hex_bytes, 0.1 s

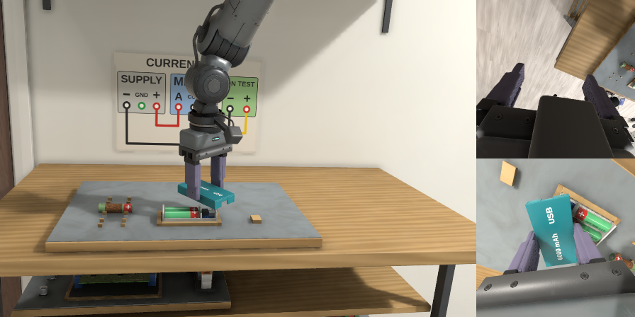R -49 267 824, 2 100 9, -69 8 -72, 53. L -521 65 735, 0 100 0, 91 0 41, 94. Base. Camera 1145, 1 24 97, 100 -6 0

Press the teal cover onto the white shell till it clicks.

7EC8717F981C8125A18C2800800800800800800000800800800
